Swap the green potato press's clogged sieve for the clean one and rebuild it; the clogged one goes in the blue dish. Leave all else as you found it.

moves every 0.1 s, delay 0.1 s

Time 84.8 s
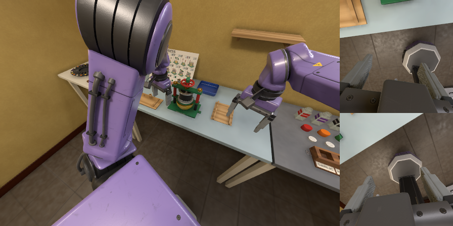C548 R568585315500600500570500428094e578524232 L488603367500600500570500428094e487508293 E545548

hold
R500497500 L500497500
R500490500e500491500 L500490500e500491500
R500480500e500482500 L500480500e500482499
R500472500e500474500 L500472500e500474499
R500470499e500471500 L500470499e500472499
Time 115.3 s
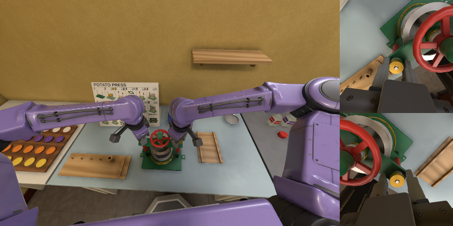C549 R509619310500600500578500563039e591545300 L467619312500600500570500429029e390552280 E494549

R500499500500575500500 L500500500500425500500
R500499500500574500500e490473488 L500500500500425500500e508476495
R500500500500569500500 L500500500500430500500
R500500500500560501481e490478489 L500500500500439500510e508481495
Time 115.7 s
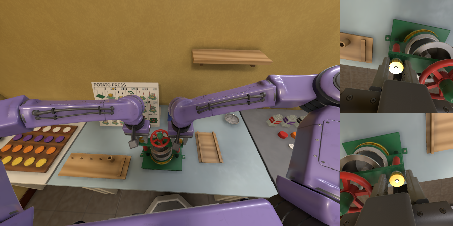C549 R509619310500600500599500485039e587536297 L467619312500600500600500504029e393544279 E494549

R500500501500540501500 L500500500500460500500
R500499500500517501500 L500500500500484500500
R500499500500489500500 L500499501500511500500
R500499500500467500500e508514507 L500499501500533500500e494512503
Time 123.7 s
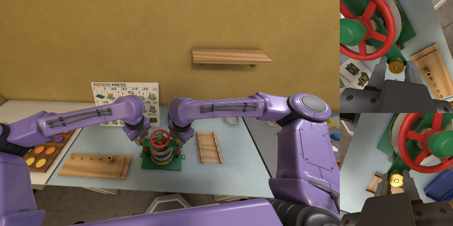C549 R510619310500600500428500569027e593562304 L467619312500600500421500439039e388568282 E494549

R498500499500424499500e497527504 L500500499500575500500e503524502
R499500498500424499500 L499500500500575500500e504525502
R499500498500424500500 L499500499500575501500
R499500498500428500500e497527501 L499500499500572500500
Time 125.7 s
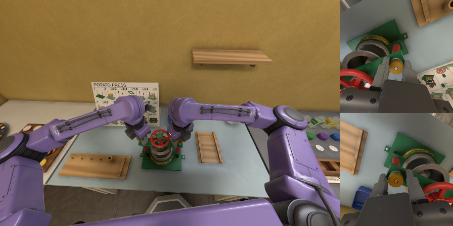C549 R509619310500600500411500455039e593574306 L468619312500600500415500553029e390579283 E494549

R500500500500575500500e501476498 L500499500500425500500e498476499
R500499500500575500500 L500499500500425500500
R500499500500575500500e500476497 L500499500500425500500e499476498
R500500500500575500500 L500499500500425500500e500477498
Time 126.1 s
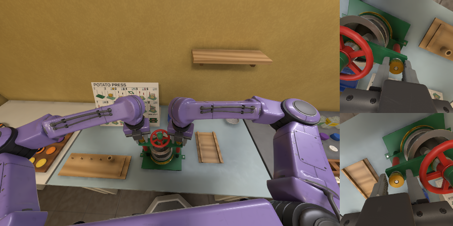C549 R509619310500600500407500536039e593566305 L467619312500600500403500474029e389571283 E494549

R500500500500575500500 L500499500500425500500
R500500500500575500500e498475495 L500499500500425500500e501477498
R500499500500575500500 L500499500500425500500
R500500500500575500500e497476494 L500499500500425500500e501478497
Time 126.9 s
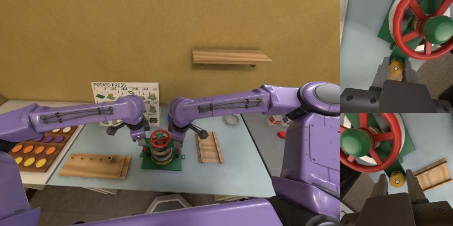C549 R509619310500600500554500584039e591547301 L468619312500600500545500411029e390554281 E494549

R500499500500575500500 L500500500501425500500
R500500500500575500500e491474491 L500500500500425500500e506477495
R500500500500575500500 L500500499500425500500
R501500500500574500500e490474488 L500500499500425500500e508476494
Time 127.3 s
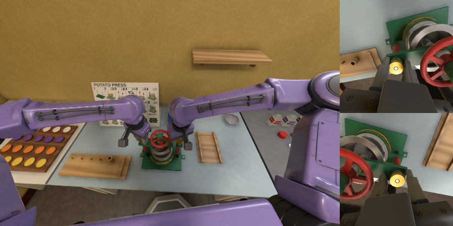C549 R509619310500600500599500516039e588538298 L468619312500600500597500474028e393546279 E494549

R501500500500569500500 L500500499500430500500
R500499500500560500481e490478489 L500500499500439500510e508481494
R500499500500540500500 L500499499500461500500
R500499500500516500500 L500499500500484500500
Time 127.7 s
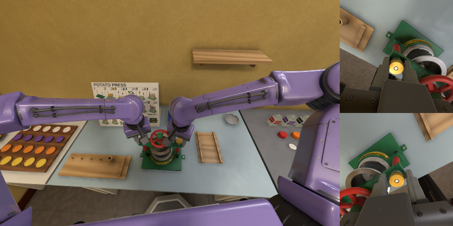C549 R509619310500600500587500450030e585532295 L467619312500600500591500541031e395540277 E494549

R500499500500489500500 L500499501500511500500
R500499500500467500500e508513507 L500500500500532500500e494512503
R500499500500449500500 L500500500500551500500
R500499500500436500490e513527513 L500500500500564500500e490524506
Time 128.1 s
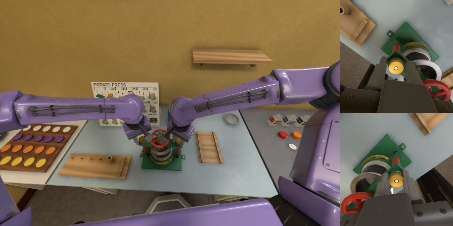C549 R509619310500600500585500447027e585531295 L467619312500600500590500544038e395540277 E494549

R499499500500429500500 L500500500500572500500
R499499500500426500500e512530512 L500500500500574500500e491527506
R499499500500425500500 L500500500500575500500
R499499500500425500500e509529510 L499500500500575500500e493527506
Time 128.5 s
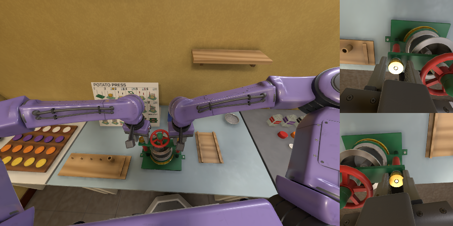C549 R509619310500600500596500528027e590542299 L467619312500600500592500462038e391549279 E494549

R499499500500425500500 L499500500500575500500
R499499500500425500500e507529509 L500500499500575500500e495526505
R499499500500425500500 L500500499500575500500
R499499500500425500500e504528507 L500500499500575500500e497525504
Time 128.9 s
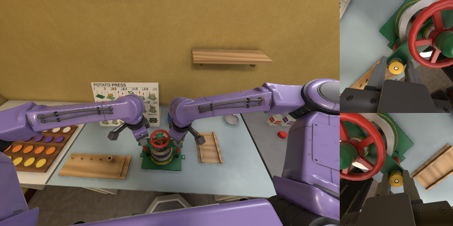C549 R509619310500600500543500590027e592551302 L467619312500600500534500406038e389557281 E494549

R499499500500425500500 L499500500500575501500
R499499500500425500500e502527506 L499501500500575501500e498525504
R499499499500425500500 L499500500500575500500
R499499499500424500500e500527505 L500500499500575500500e499526503
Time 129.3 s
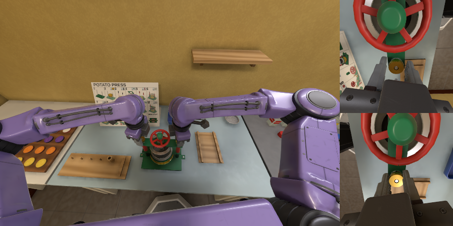C549 R510619310500600500472500596027e593557303 L467619312500600500462500408038e389563282 E494549

R499499499500424500500 L500500499500575500500
R499500499500424500500e499527504 L500500499500575500500e502525501
R499500499500425500500 L500500499500575500500
R499500499500425500500e497527503 L500500500500575500500e503526502
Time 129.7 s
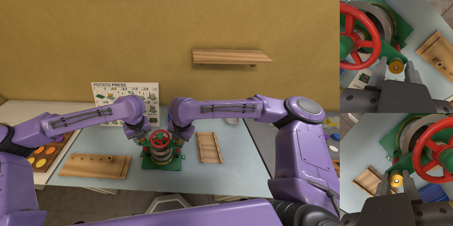C549 R510619310500600500410500543027e594565304 L467619312500600500406500466038e389570283 E494549

R499500499500425500500 L500500500500575500500
R499500499500426500500e496528502 L500500500500574500500e503526501
R499500499500431500500 L500500499500569500500
R499500499500439500500 L500500499500561500500e503522500
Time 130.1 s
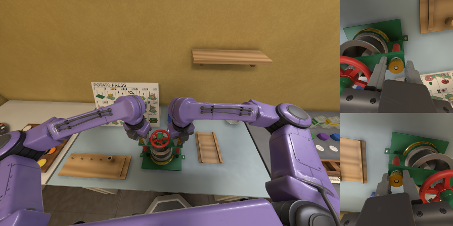C549 R509619310500600500412500453027e592576305 L467619312500600500417500556038e390580283 E494549

R499500499501458500500 L500500499500541500500
L500500500500522500500
hold
R500500499500498500500
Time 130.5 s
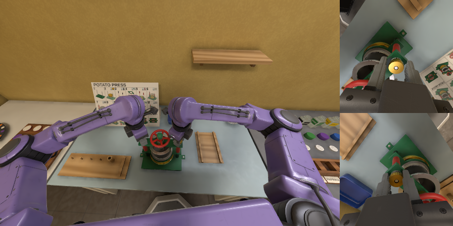C549 R509619310500600500441500419027e592579306 L467619312500600500450500586038e391584283 E494549

hold
hold
hold
R500500499500502500512 L500500499500498500481
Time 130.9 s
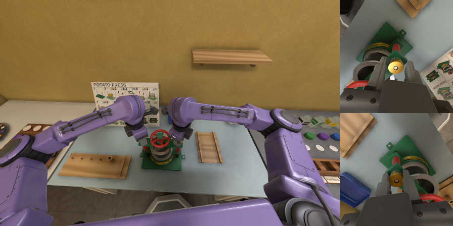C549 R509619310500600500443500418027e592579306 L468619312500600500451500587038e391584283 E494549

R500500499500506500500 L500500499500495500500
R500499500500519500500e501495500 L500499499500482500500
R500499500500535500500 L499499499500466500500
R500499500500552500500e502483500 L499499499500448500500e496482499
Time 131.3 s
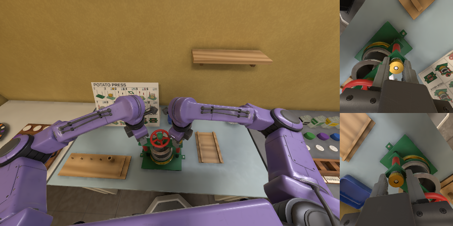C549 R509619310500600500434500425039e592578306 L468619312500600500443500582028e391583284 E494549

R500500500501564500500 L499499499500436500500
R500500500500571500500e502476499 L500499500500429500490e497476500
R500500500500574500500 L500499500500426500500
R500499500500575500500e501476498 L500499500500425500500e498477499
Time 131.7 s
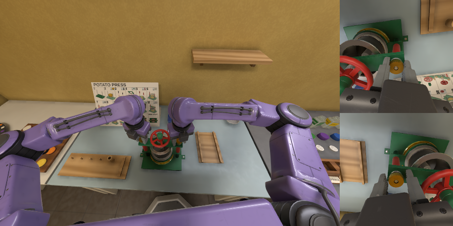C549 R509619310500600500401500484039e593572305 L467619312500600500404500526027e389577283 E494549

R500499500500575500500 L500500500500425500500
R500499500500575500500e500476497 L500500500500425500500e499478498
R500500500500575500500 L500500500500425500500
R500500500500575500500e499476496 L500500500500425500500e500477497
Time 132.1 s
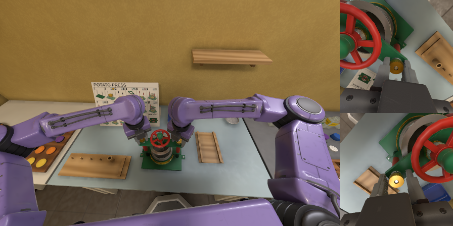C549 R509619310500600500422500563039e593564305 L468619312500600500416500446027e389569283 E494549

R500500500500575500500 L500500500500425500500
R500500500500575501500e498476495 L500500500500425500500e501479496
R500500500500575501500 L500500500500425500500
R500500500500575500500e497476494 L500500499500425500500e503478496
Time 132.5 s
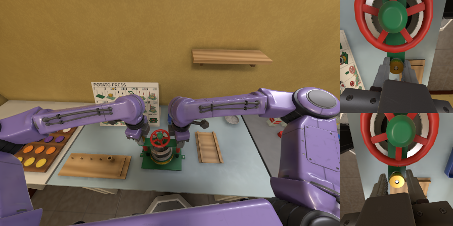C549 R509619310500600500495500600039e593555303 L468619312500600500484500401027e389561282 E494549

R500499500500575500500 L500500499500425500500
R500499500500575500500e494476493 L500500499500425500500e504477496
R500499500500575500500 L500500499500425500500
R500500500500575501500e493474491 L500500499500425500500e506478496
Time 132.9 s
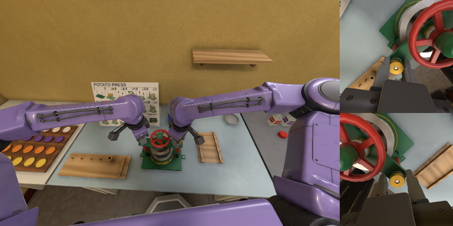C549 R509619310500600500578500563039e591545300 L468619312500600500570500429027e391552280 E494549

R500500500500575501500e492474490 L500500499500425500500
R500500500500575501500 L500500499500425500500
R501499500500574500500e489472488 L500500499500425500500e509475494
R501499500500569500500 L500500499500430500500
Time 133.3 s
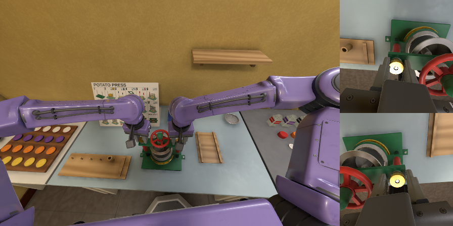C549 R509619310500600500599500485039e588536297 L467619312500600500600500504027e393544278 E494549

R500499500500560500481e489477488 L500500499500439500512e509480494
R500499500500539500500 L500500499500461500500
R499499499500516500500 L500499500501484500500
R499499500500489500500 L500499500500511500500
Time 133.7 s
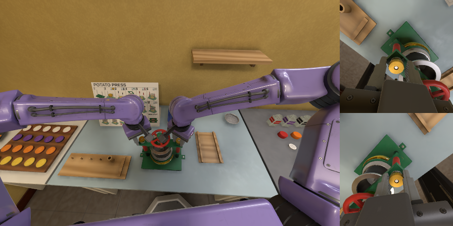C549 R509619310500600500578500438027e585530294 L467619312500600500584500554039e395539277 E494549

R499499500500468500500e508513507 L500499500500532500500e494512504
R499499500500449500490 L500500500500551500500
R499499500500438500500e513527513 L499500500500562500500e490524507
R499499500500431500500 L499501500500569500500
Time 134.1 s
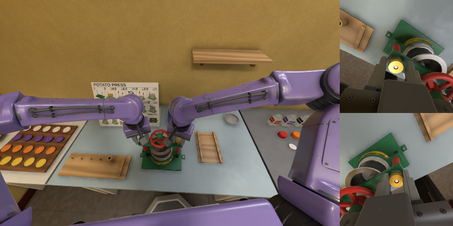C549 R509619310500600500595500468027e586533295 L467619312500600500598500522039e394541277 E494549

R499499500500429500500e511530512 L499500500500571501500e492525507
R499500500500428500500 L500500500500572500500
R499500500500427500500e508529510 L500500500500572500500e494525506
R499500500500427500500 L499500500500572500500
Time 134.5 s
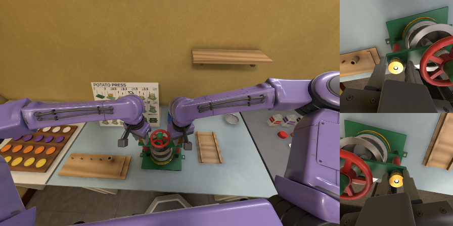C549 R509619310500600500590500544027e590542299 L467619312500600500584500446039e391549279 E494549

R499500500500427500500e506528509 L499500500500572500500e495525504
R499499500500427500500 L499500500500571500500
R499498500500428500500e504527507 L500500499500571500500e497525505
R499498500500427500500 L500501499500571501500
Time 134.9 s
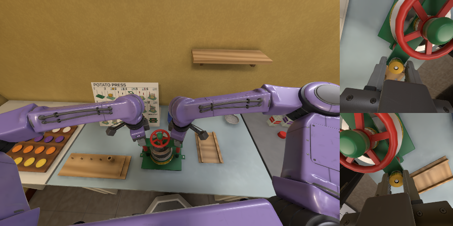C549 R509618310500600500521500598027e592552302 L467618312500600500510500401039e389558281 E494549

R499498499500428500500e503526506 L500501499500572501500e498524504
R499498500500428500500 L500500500500572500500
R499498500500428500500e501525505 L500500500500572500500e499524503
R499498500500428500500 L499500500500572500500
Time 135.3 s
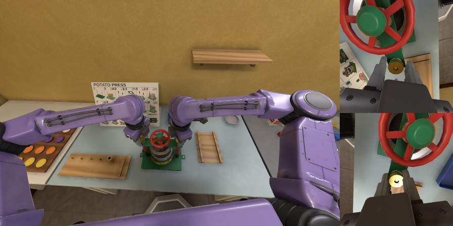C549 R509618310500600500453500588027e593558304 L467619312500600500444500417039e389564282 E494549

R500498500500429500500e501525504 L499500500500571500500e500525501
R500498500501437500500 L500500500500563500500
R500498500501447500500 L500500500500552500500
R500498500500466500500 L500500500500534500500
